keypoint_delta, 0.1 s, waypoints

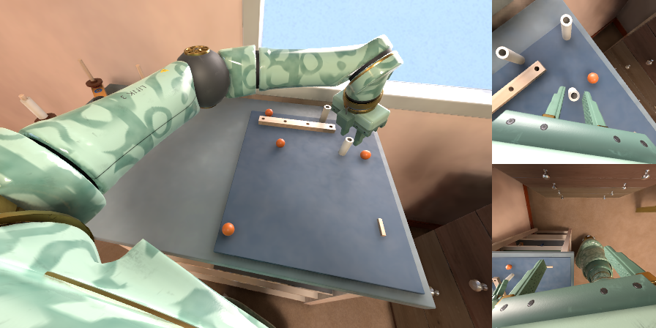R 455 176 -11, 0 100 0, 5 0 -100, 110. L 278 357 374, 30 94 16, 47 0 -88, 33. Base. Head 30 52. Camera 433, 0 79 62, 100 0 0

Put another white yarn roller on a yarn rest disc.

R500500500 L498524499501500500501500500 B500500500 E497500
